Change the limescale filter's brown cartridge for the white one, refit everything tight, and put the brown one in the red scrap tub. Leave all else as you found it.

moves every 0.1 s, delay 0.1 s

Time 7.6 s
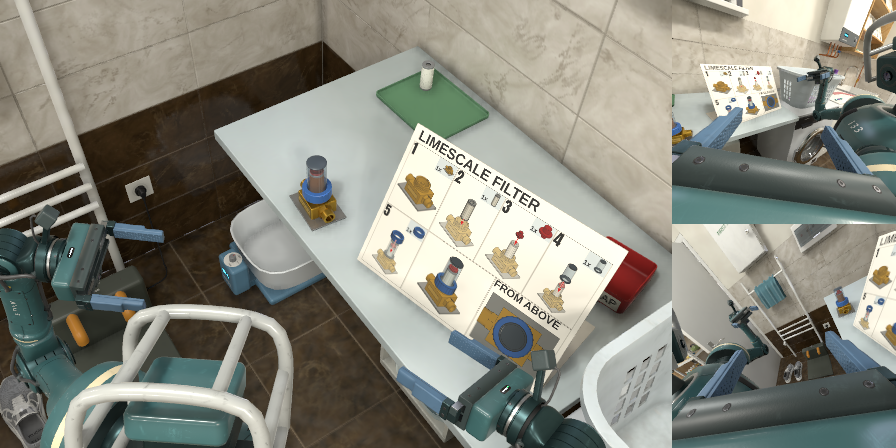C550 R531715374427512567567532567110e577783324 L434716410599507492491507401110e372786411

hold
R500498500 L500498500
R500494500e500494500 L500494500e500494500
R500488500e499488499 L500488500e501488500
R500482500e499482499 L500482500e501482499
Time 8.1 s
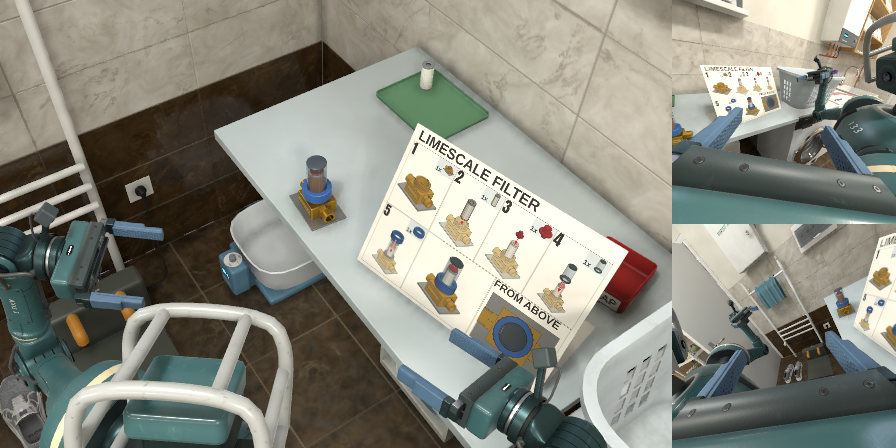C550 R531713374427512567567532567110e577782324 L434714410599507492491507401110e371785411

R500477500e501477500 L500477500e499477500
R500473500e503473502 L500473500e497473502
R500475500e502475502 L500475500e498475502
R500478500e500478501 L500478500e499478500
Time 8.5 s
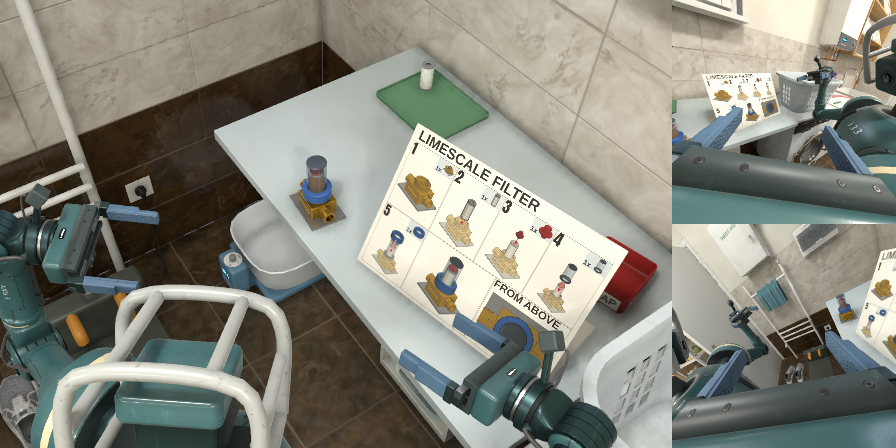C550 R531703374427512567567532567110e578772324 L434704410599507492491507401110e371776411

R500480500e500480500 L500479500e500480500
R500479500e500479500 L500479500e500479500
R500478500e500478500 L500478500e500479500
R500478500e500478500 L500478500e500479500
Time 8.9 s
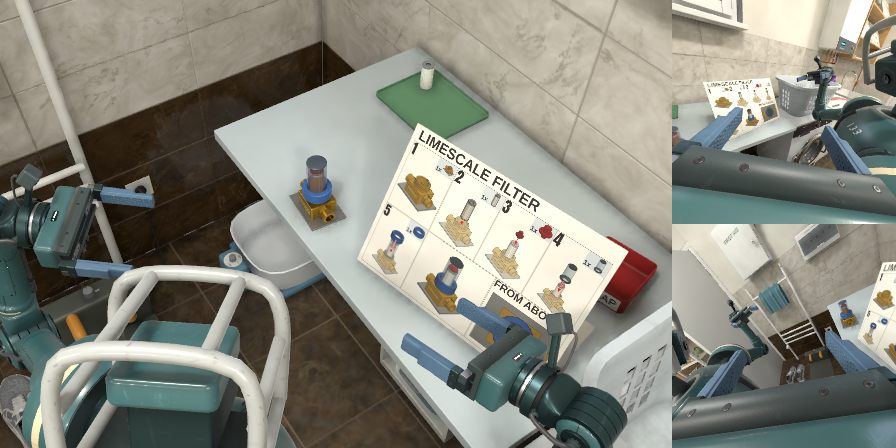C550 R531694374427512567567532567110e578763324 L434695410599507492491507401110e370766412

R500479500e500479500 L500479500e500479500
R500479500e500479500 L500479500e500479500
R500480500e499480499 L500480500e501480500
R500480500e499480499 L500480500e501480500
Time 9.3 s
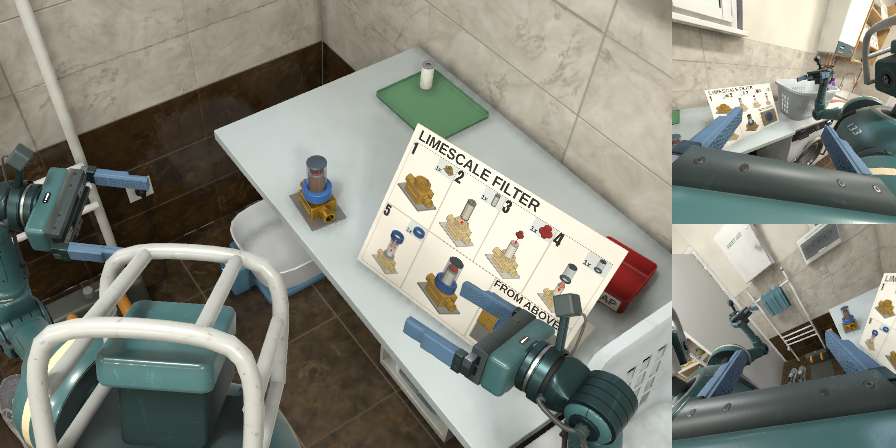C550 R531685374427512567567532567110e578753324 L434686410599507492491507401110e370757412

R500480500e499480500 L500480500e501480500
R500479500e500479500 L500479500e500479500
R500480500e500480500 L500480500e500480499
R500483500e498483499 L500483500e502483498
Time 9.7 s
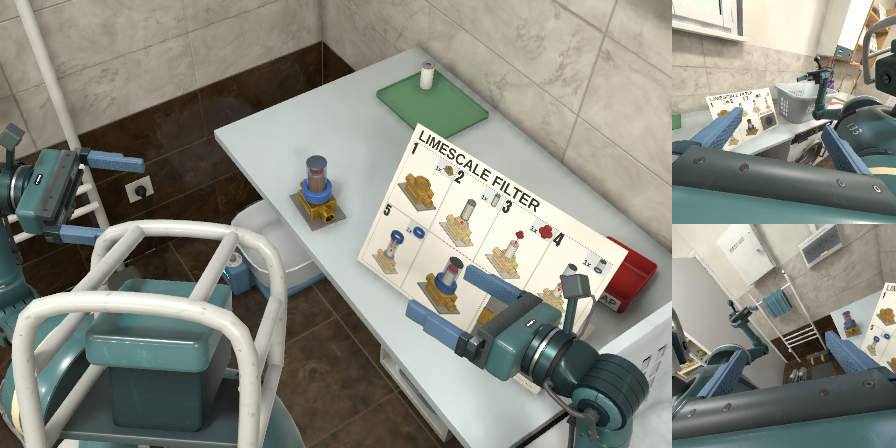C550 R531676374427512567567532567110e578745324 L434677410599507492491507401110e371748412

R500489500e497489498 L500488500e504489498
R500495500 Le503495499
hold
hold
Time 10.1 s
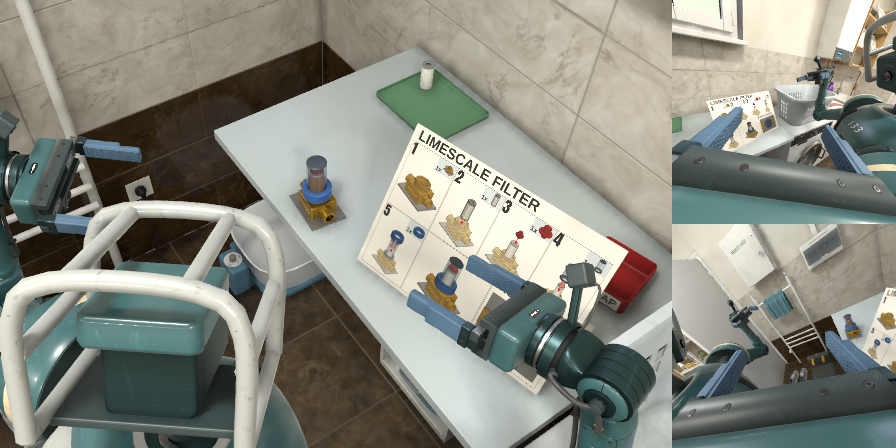C550 R531672374427512567567532567110e577740323 L434673410599507492491507401110e372743411

hold
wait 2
B502503498
B504506496
B506510493
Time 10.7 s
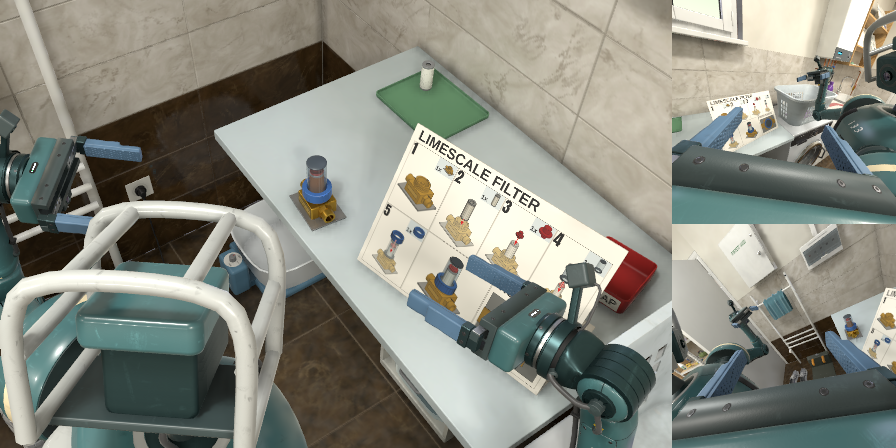C550 R531672375427511568567532567110e577740324 L434673411599507492491507401110e372743411

B509513491
B511516488
B513518486
B515521484
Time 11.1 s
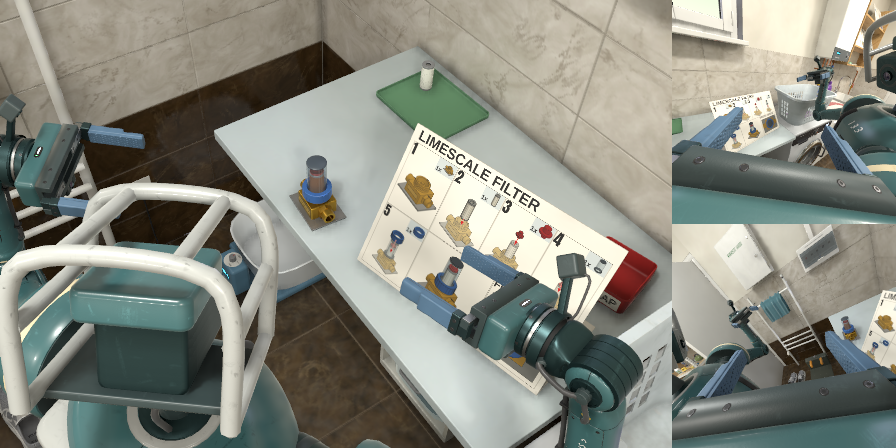C550 R529672379429512570569532565110e574740326 L433673418599507489488507401110e371743419

B517524482
B518527481
B520530479
B522532477
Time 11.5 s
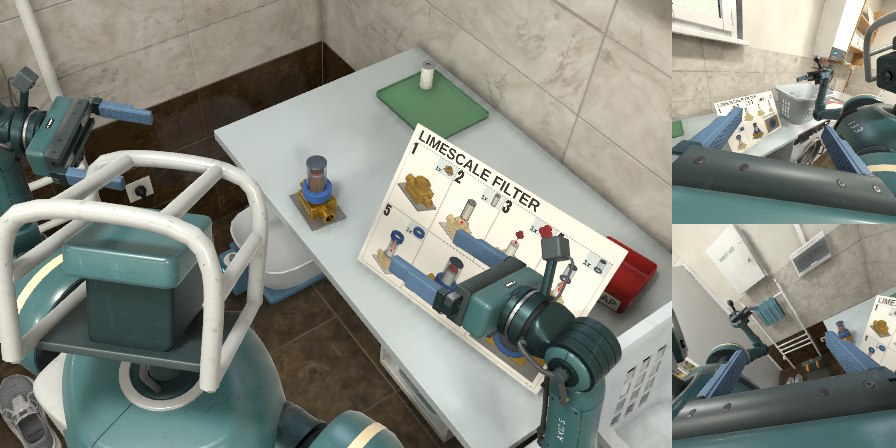C550 R527672387433512573573532561110e569740331 L433673431598507483483507402110e371743435

B523533475
B524535474
B525536473
B527538473
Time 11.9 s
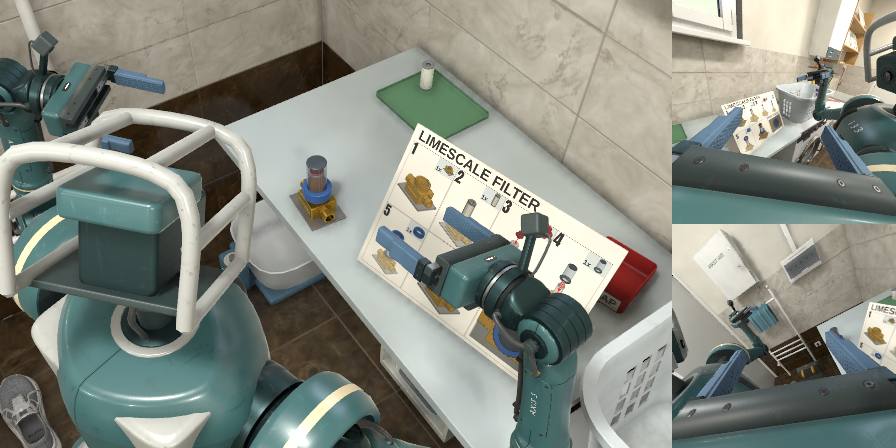C550 R524672397439512578577532555110e562740339 L434673448597507476475507403110e373743456

B527538472
B528539471
B528539471
B528540471
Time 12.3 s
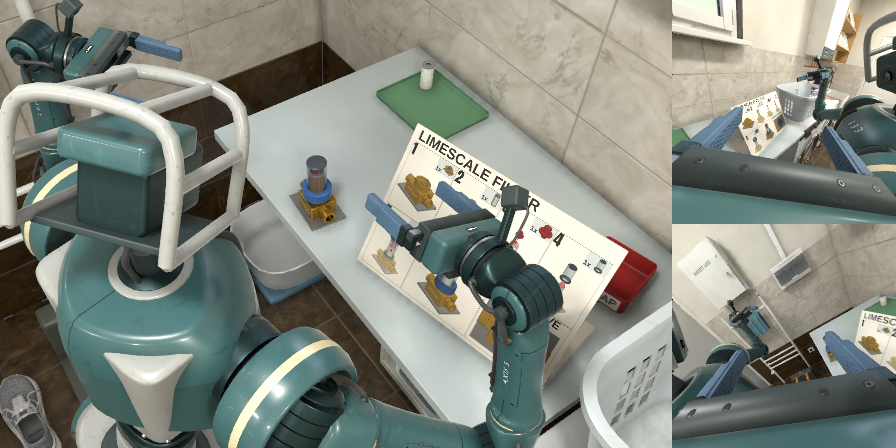C550 R522672410446512583581532549110e555740348 L437673468594507468467507406110e376743481

B528540471
B527539471
B526538472
B526537473
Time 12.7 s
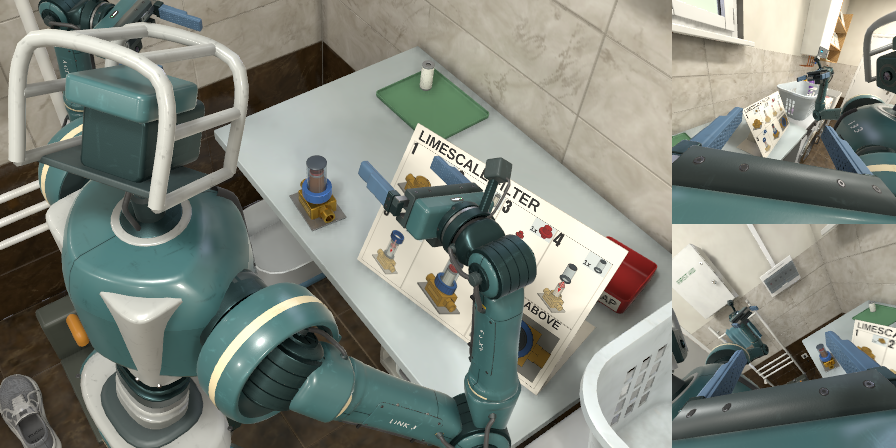C550 R521672423453512587585532542110e549740359 L441673489591507460459507409110e382743507

B525536474
B524534475
B523532475
B521530477
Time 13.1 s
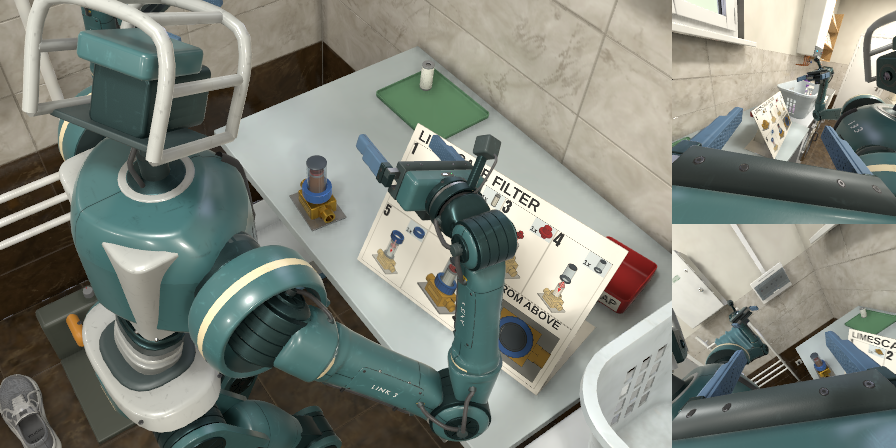C550 R521672435460512591588532535110e544740369 L446673506588507453453507412110e389743529

B519528479
B518526482
B516523484
B514520485
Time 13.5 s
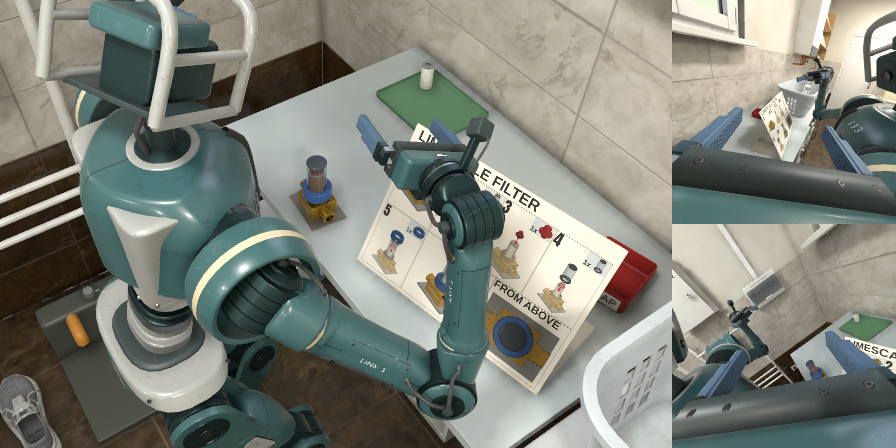C550 R522672444465512593590532530110e540740377 L452673520585507448447507415110e396743547

B512517487
B510515489
B507511492
B505508494
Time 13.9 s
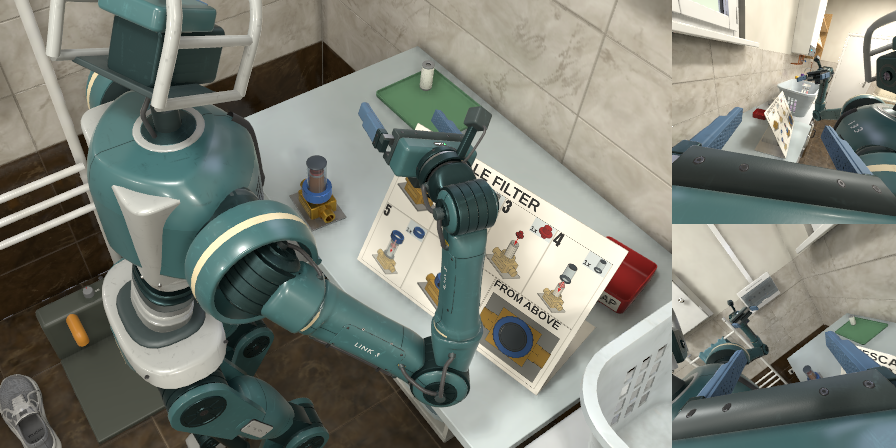C550 R522672449469512594591532526110e539740382 L455673528583507445444507417110e401743557

B503504497
hold
hold
hold
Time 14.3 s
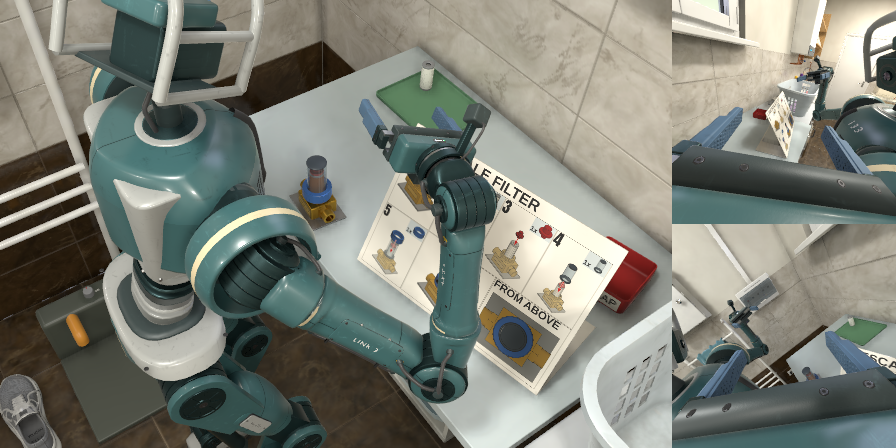C550 R523672450470512595591532526110e538740383 L456673529583507444444507418110e402743560

hold
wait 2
L501500499
L502500499501501499500
L504501498503502499500
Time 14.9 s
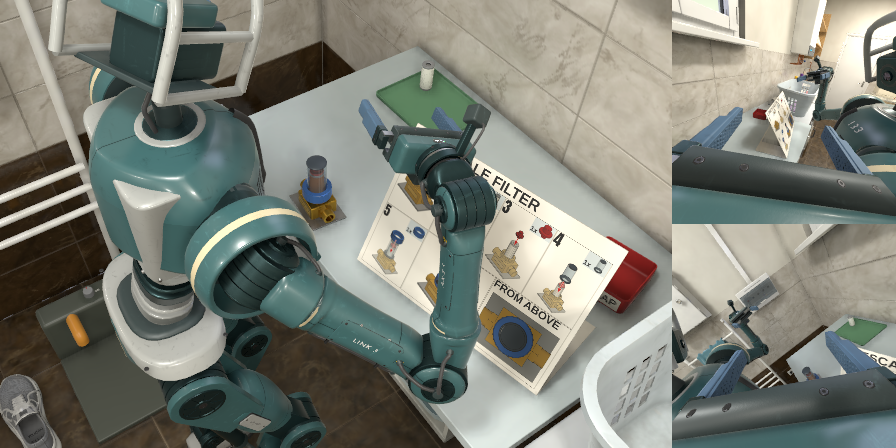C550 R523672450469512595591532526110e538740383 L456673529583507444444507418110e402743560

L506501497504503499500
L508501496505504498500e509498503
L510501495507504497500e512498504
L512502494508505497500e512497504
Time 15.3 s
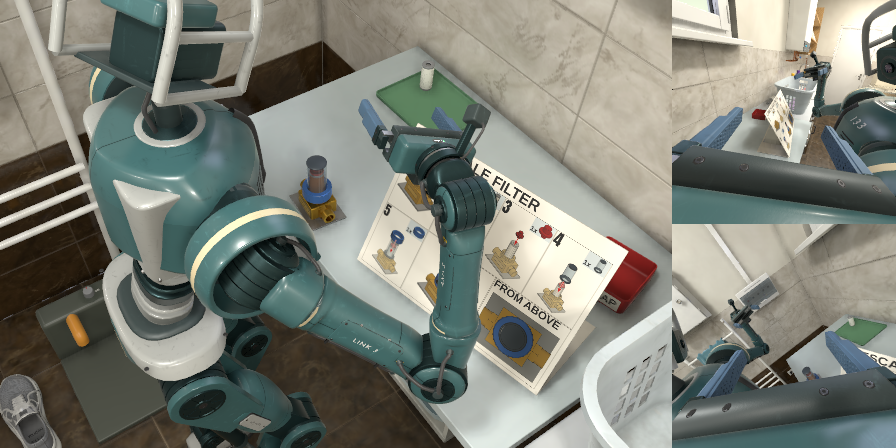C550 R522672450470512595591532526110e538740383 L459673527580509440440514421110e404743561

L513503492509506496500e512497504
L514503490510507495500e513496504
L516504488511508495500e515495504
L517504487512509495500e516493505
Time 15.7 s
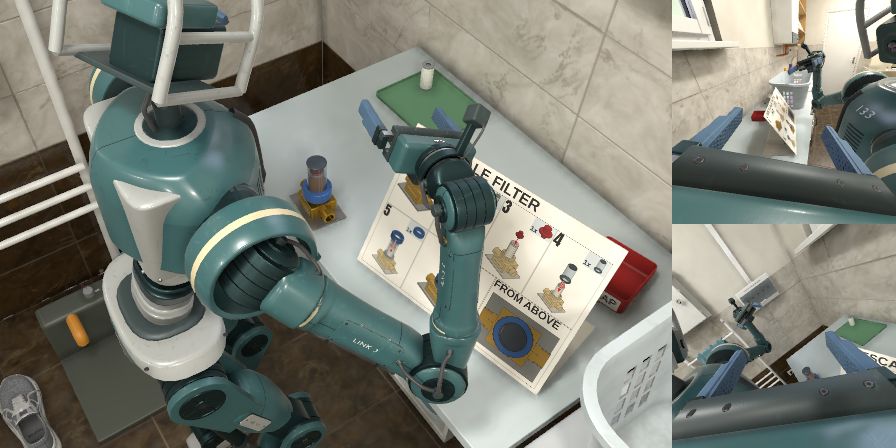C550 R523672450470512595591532525110e538740383 L465675524575513435434528430110e409741563

L518505485514509494500e517492506
L518506483515510493500e518491506
L519507480516511493500
L519508479516512493500
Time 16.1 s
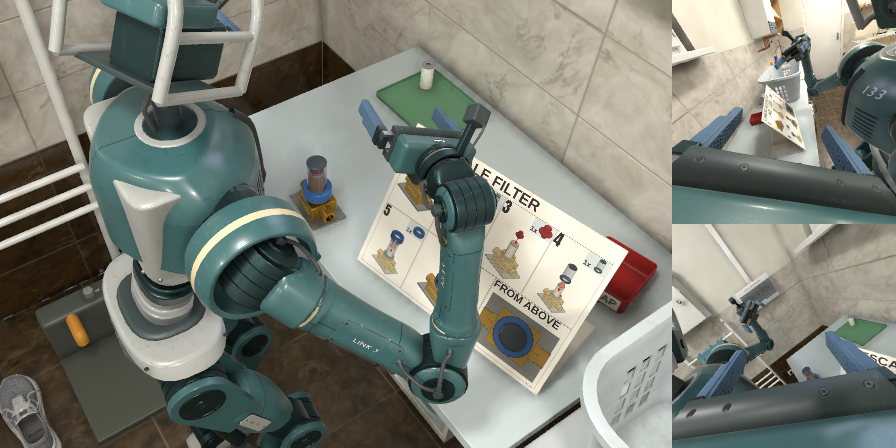C550 R523672450470512595591532525110e538740383 L472677517566521428429548449110e417738565

L519510477517513492500e520488505
L518512476518513491500e519486504
L517514475519514491500e519485504
L517516473520515491500e519483505
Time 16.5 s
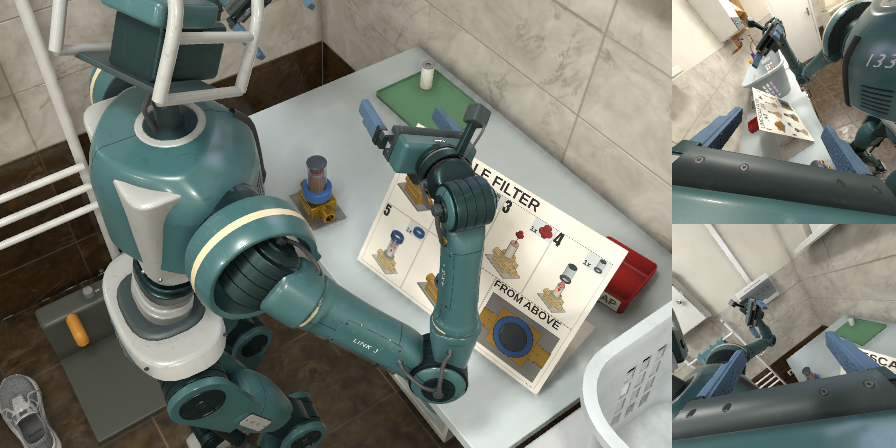C550 R523672450470512595591532525110e538740383 L480682506555533423428566478110e425733567

L516519473520516491500e519481504
L514521474520516491500e517481504
L513523476521517491500e517480504
L511525477521517491500e518478502
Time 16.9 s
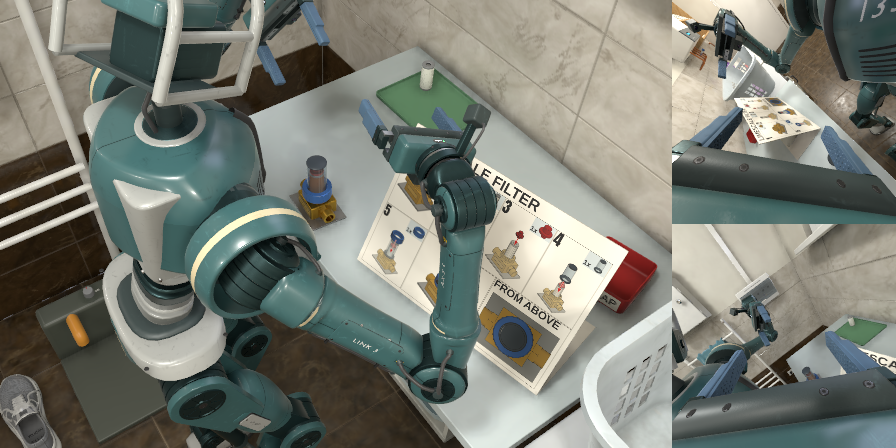C550 R523672450470512595591532526110e538740383 L487690495541550424437576516110e433725569

L510527479521517491500e516478502
L509530482521518492500e515477501
L507531486521519493500e513476501
L506532489520519493500e511475500
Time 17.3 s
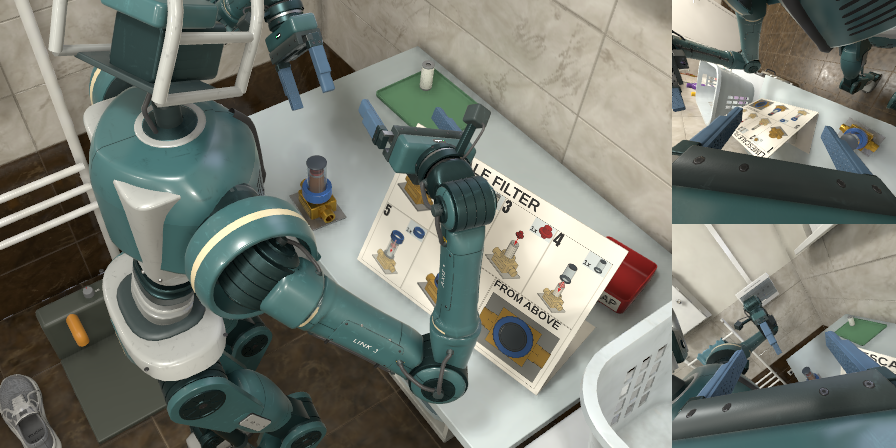C550 R523672450470512595591532525110e538740383 L491703486529568432456572554110e441715570

L505533492520518494500e509475501
L503533497519518495500e508474499
L502533501519518496500e507475499
L502532505518517496500e507477498
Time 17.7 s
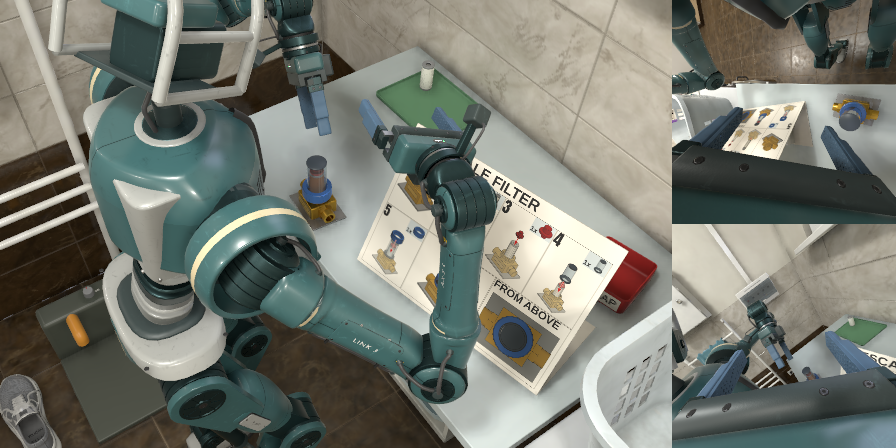C550 R523672450469512595591532526110e538740383 L492717484518583448481555581110e445705570

L501530508517516497500e505477497
L500529511516516499500e504477497
L499527513516515500500e504477497
L499525515515514500500e503479497
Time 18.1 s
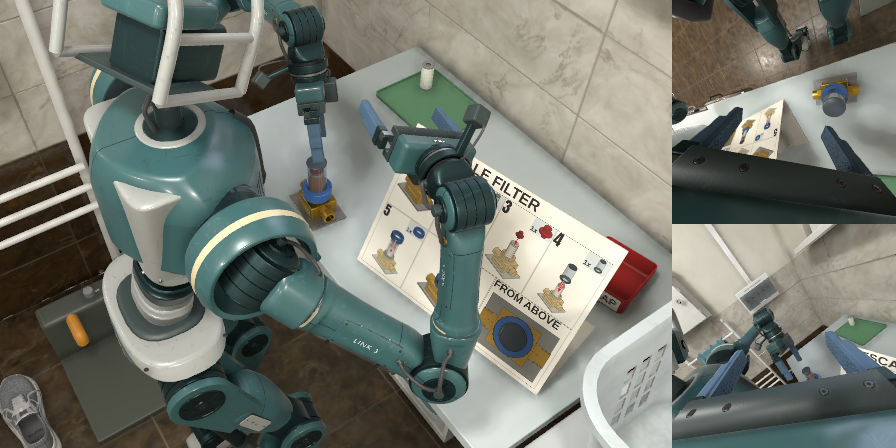C550 R523672450469512595591532526110e539740383 L492730487510593466505534594110e447695569

L498523517514513500500e502483497
L498520518513512501500e501485498
L498517518511510501500e499482497
L498515517510509501500e499484497
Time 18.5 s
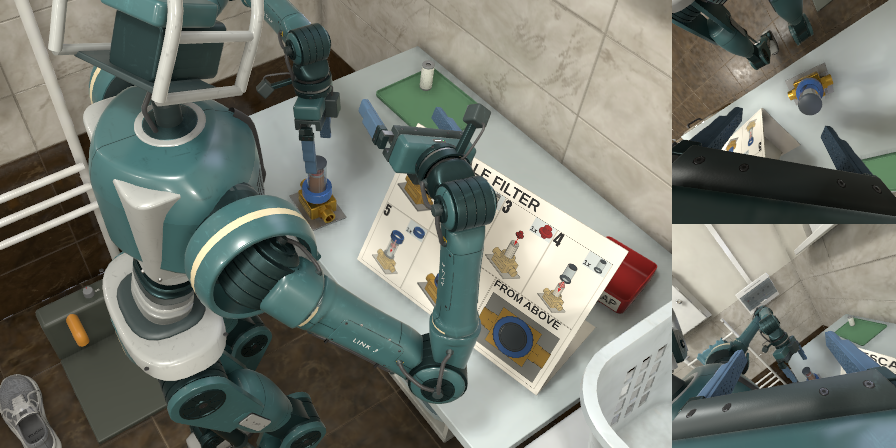C550 R523672450470512595591532526110e538740383 L492740495505598483523515596110e448687568

L497513516509508502500e500487497
L497511515508507502500e501491497
L498508513506506502500e499491498
L499506511505505501500e499492498
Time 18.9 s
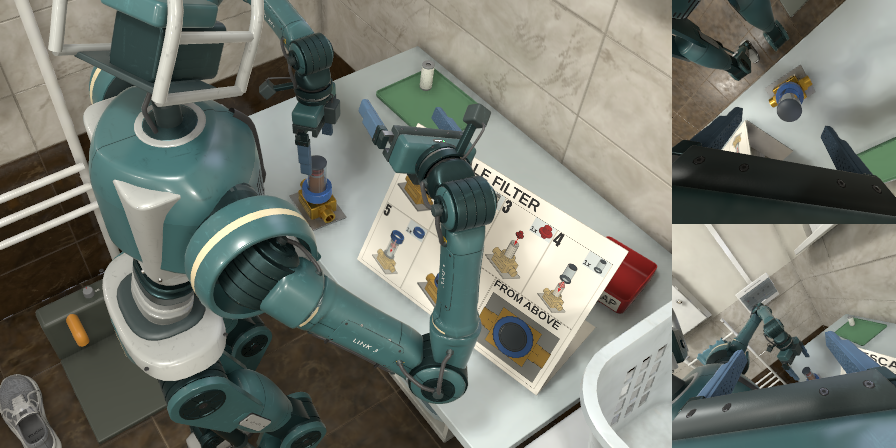C550 R523672450469512595591532526110e538740383 L490745501502600495534504594110e448682567

L499505508504503501500e500495499
L499503505503502501500e500496500
Le500497500
L500500501
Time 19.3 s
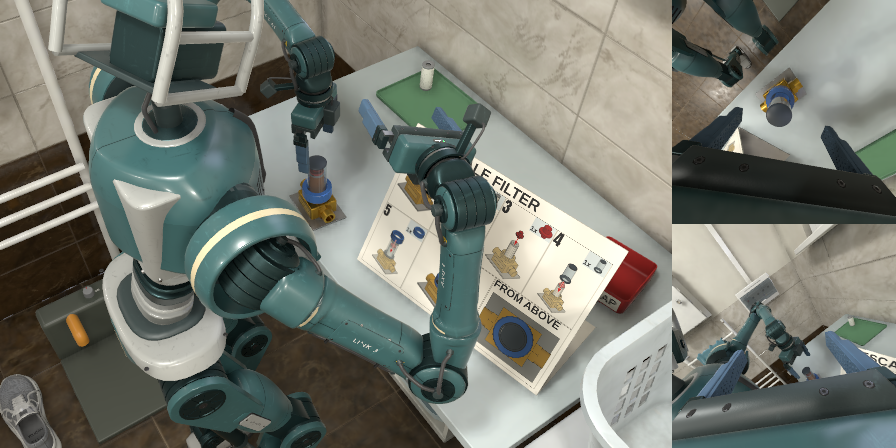C550 R523672450470512595591532526110e538740383 L490747505500600500538500592110e448679566

hold
hold
L500501499500509500464
L499501497500519500500
L499503496500527500500
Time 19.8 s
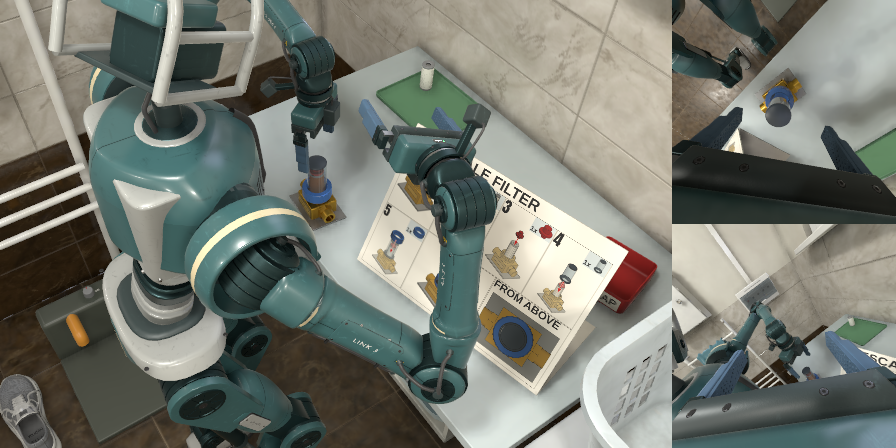C550 R523672450470512595591532526110e538740383 L490747505500600500542500591106e448679566

L499507496500529500500
L499515497500522500500e505507499
L500522498500513500500
L500529499500506500500
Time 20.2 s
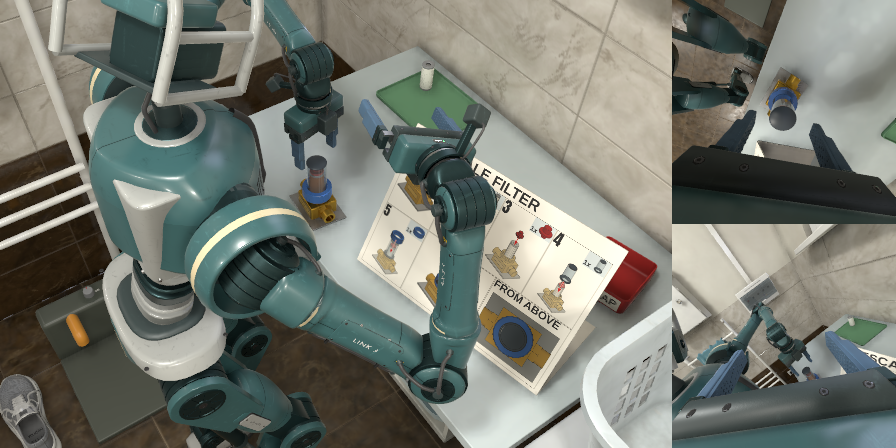C550 R523672450469512595591532526110e538740383 L490750503500600500572500569074e449682566

L501533500
L501532500
L500528500
L500523500
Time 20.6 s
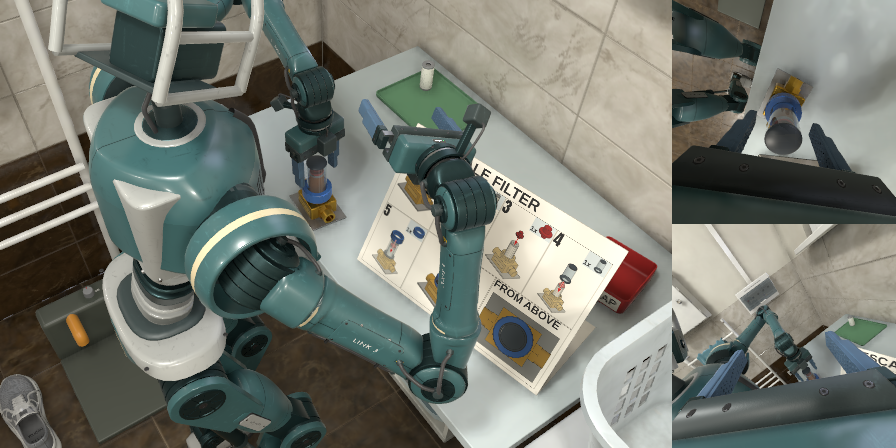C550 R523672450470512595591532526110e538740383 L490763503500600499576501565074e452689566

L500518501
L500514500
L501511500
L500509500
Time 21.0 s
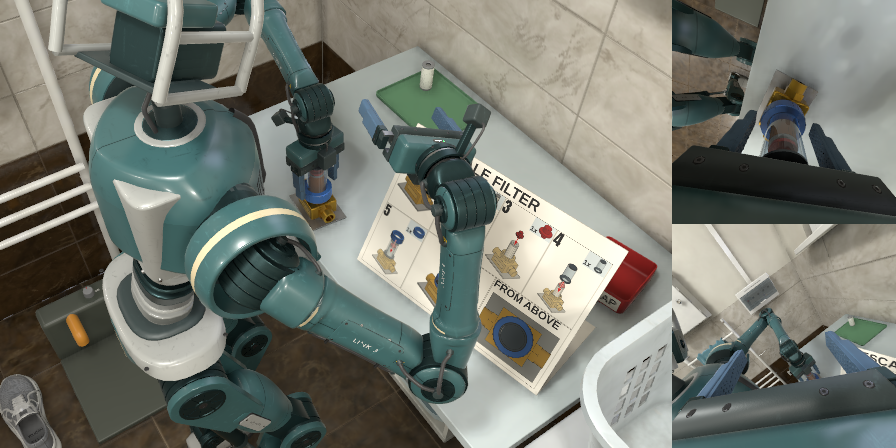C550 R523672450470512595591532526110e538740383 L489771503500600499576501565074e454694566

L500507500
L500504500
hold
hold
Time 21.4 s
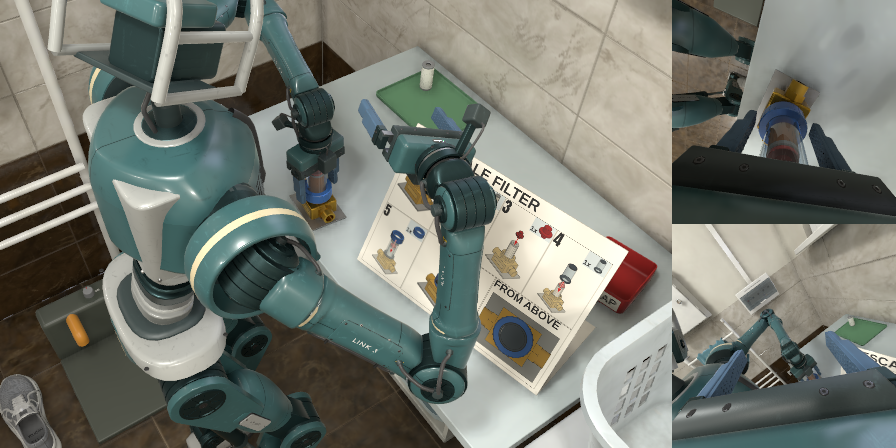C550 R522672450470512595591532526110e538740383 L490773503500600499576501565074e454695566

hold
hold
L500505500501500500475
Le503497499
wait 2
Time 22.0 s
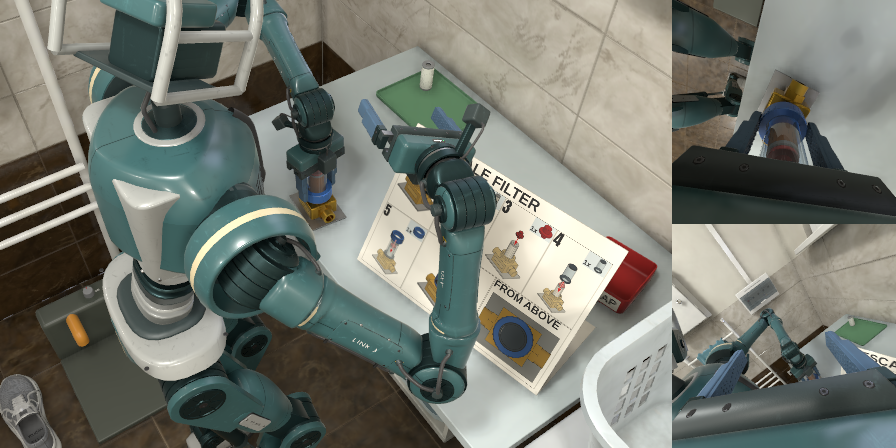C550 R522672450469512595591532526110e538740383 L489773502499600499576501565059e454695565

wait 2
L501506501
L501508501
L501509501500494499500
L501510501500485499500
L501510501500471499500
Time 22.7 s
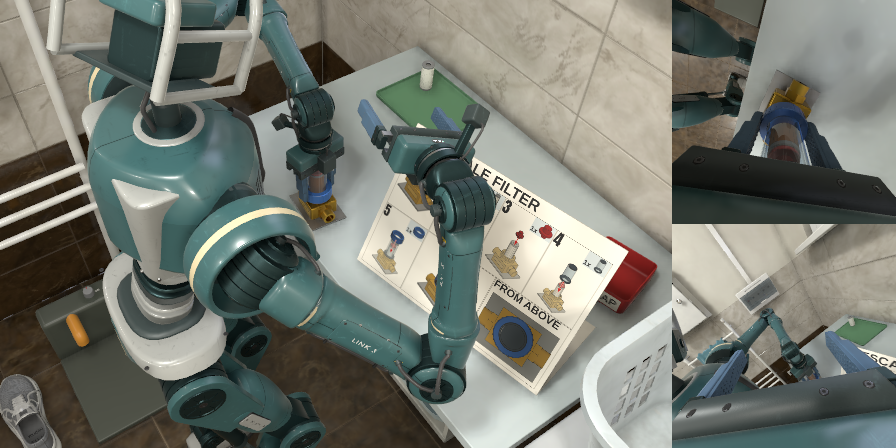C550 R522672450470512595591532526110e538740383 L489773502499600499575501566058e454694565

L501510501500457500500
L501509501500448500500
L501509501499445500500
L501508502499444500500
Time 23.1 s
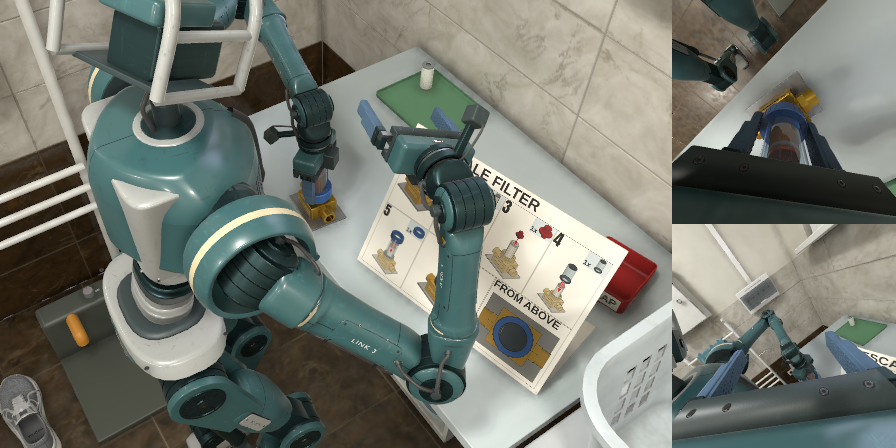C550 R522672450470512595591532526110e538740383 L489773502500600500529500596058e454697566

L501507502499444500500e499507501
L501506502499444500500
L501505502499445500500
L501504503499444500500
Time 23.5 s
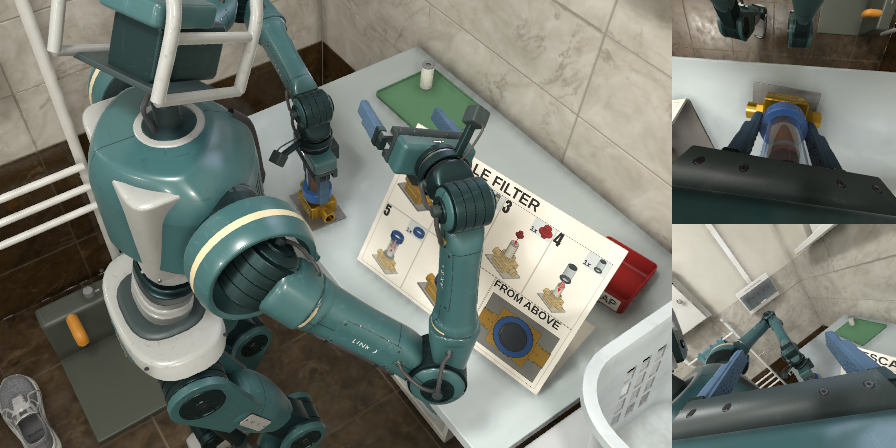C550 R522672450470512595591532526110e538740383 L489773502500600500452500587058e453699566

L501503503499444500500
L501503503499444499500
L501502503499444499500e495506503
L500501503499444499500
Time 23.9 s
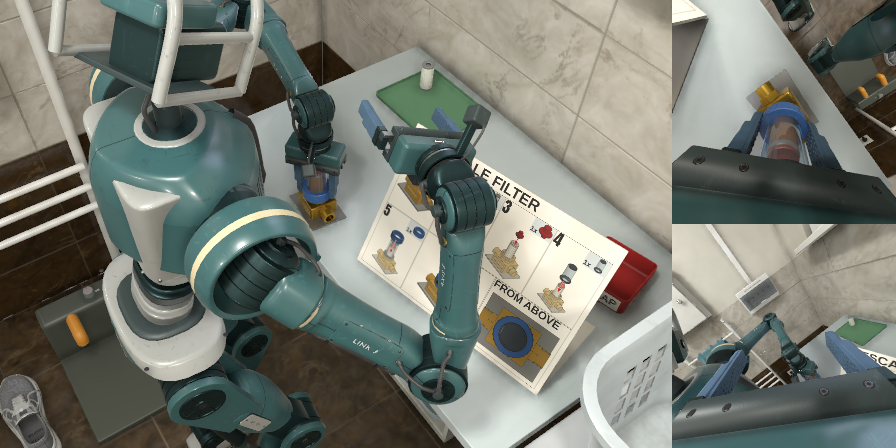C550 R523672450470512595591532526110e538740383 L490773502499600500403499526058e453702566

L500500503499445499500
L500500503500444499500
L499500503500445499500
L499500503500444499500e496504502
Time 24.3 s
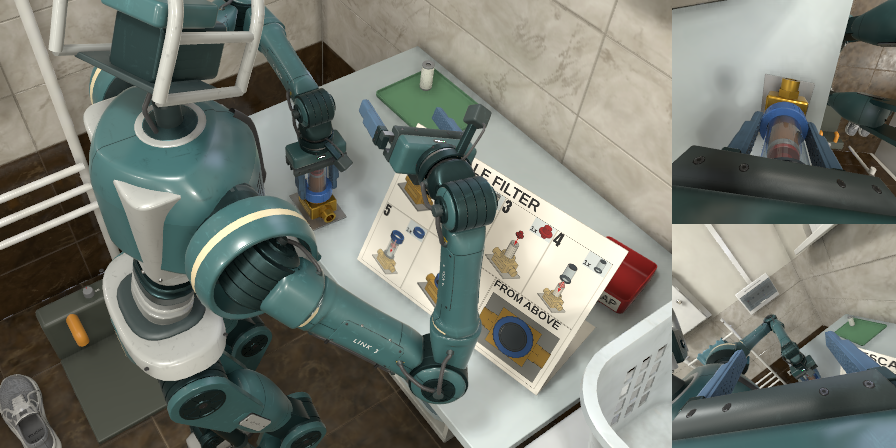C550 R523672450470512595591532526110e538740383 L490773502500600499414499449058e452705567

L499500502500444500500
L499500502500445500500
L498500502499445500500
L498500502499445500500
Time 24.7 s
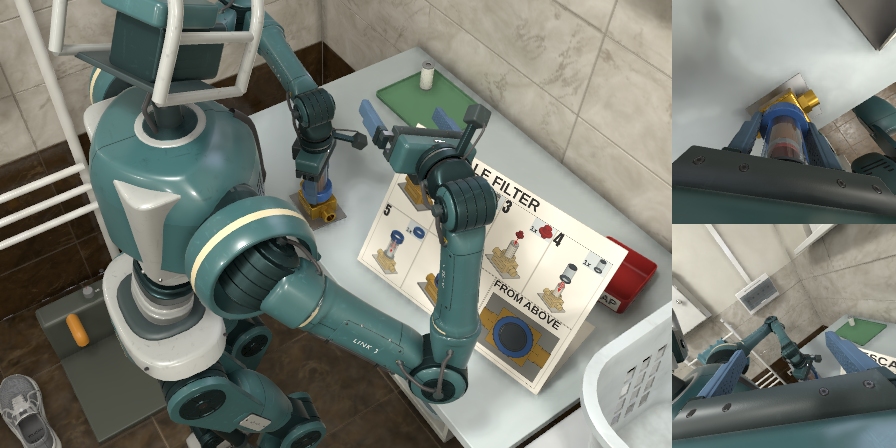C550 R523672450469512595591532526110e538740383 L490773502500600500477500403058e451708567

L498500501499445500500e497505501
L498500501499444500500
L498500501499444499500
L498500501499444499500
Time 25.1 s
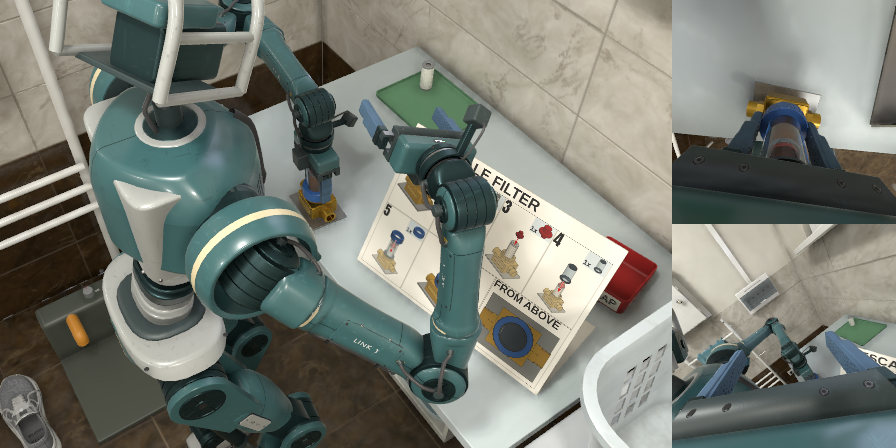C550 R523672450469512595591532526110e538740383 L490773502500600501553501415058e451710566

L499500501499445499500
L499500501499445499500e496505501
L499500500499445498500
L499500500499457498500
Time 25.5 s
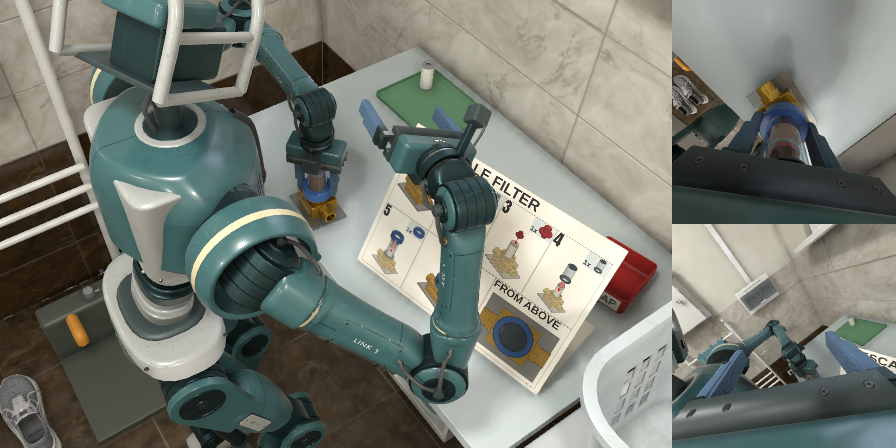C550 R523672450469512595591532526110e538739383 L490773503499600501598501479058e450714566

L499500500499478498500
L500501500499493499500
hold
hold
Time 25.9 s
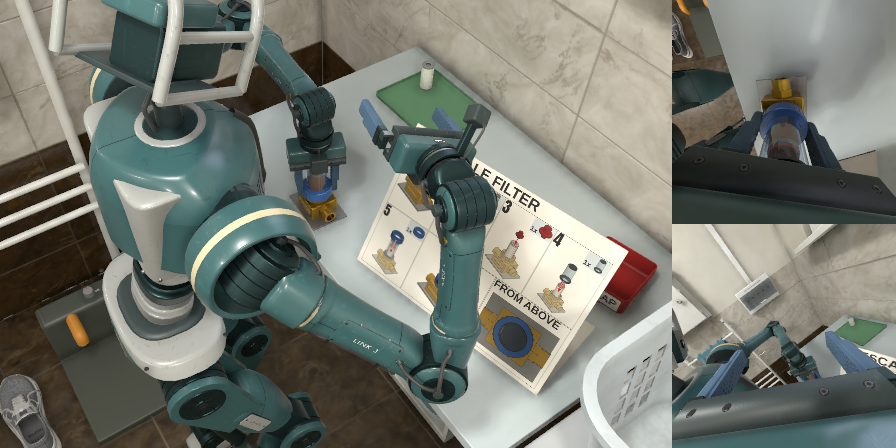C550 R523672450470512595591532526110e538740383 L490772503499600500598501518058e449715566

L499500500
L499500500500500498514
hold
hold
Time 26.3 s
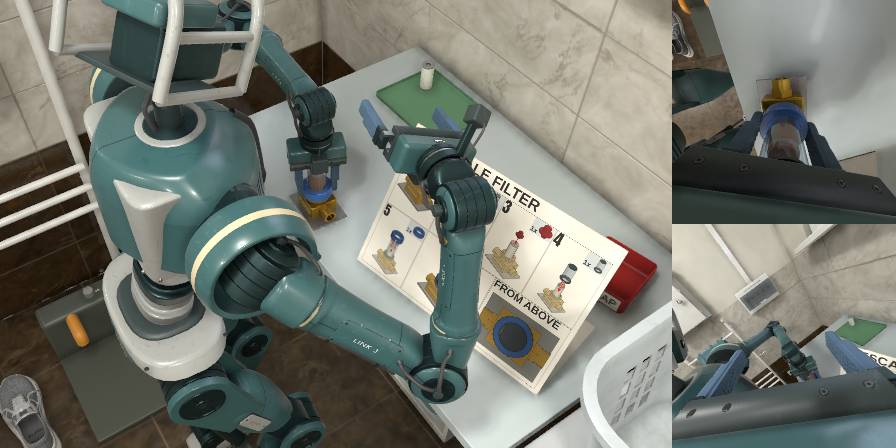C550 R523672450469512595591532526110e538740383 L490772503499600500598501518061e449716566

hold
L501500500500512500500
L501500500500534500500
L500499500501550500500
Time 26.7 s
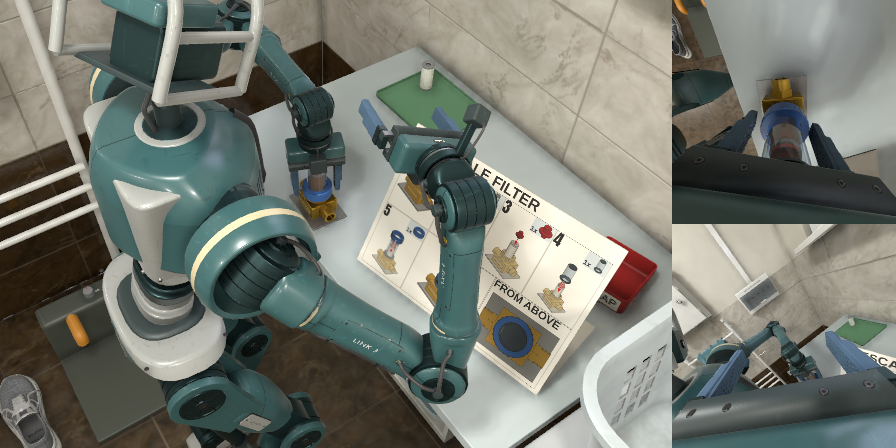C550 R523672450469512595591532526110e538740383 L490773502500600500599500512072e449715566

L500499500501555500500e502489502
L500499500501556500500
L500500500501556500500
L500500500500556500500
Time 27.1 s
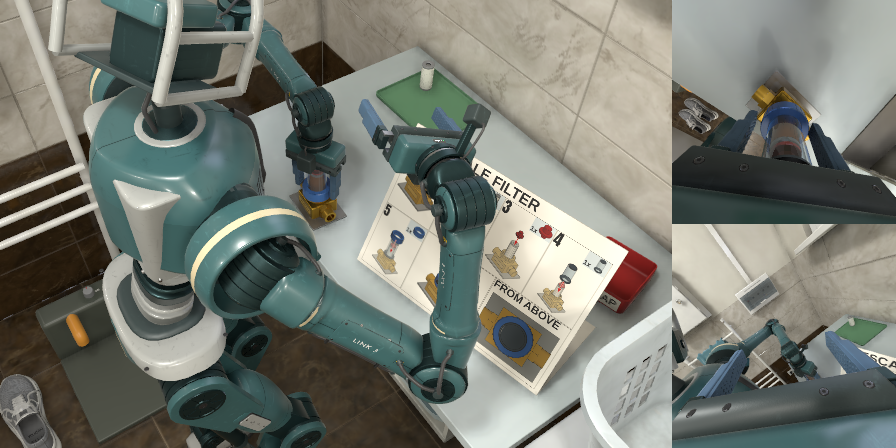C550 R523672450469512595591532526110e538740383 L490772503500600500580500440072e450712567

L500500500500556500500
L500499500501557500500e502489501
L500499500501557500500
L500499500501556500500
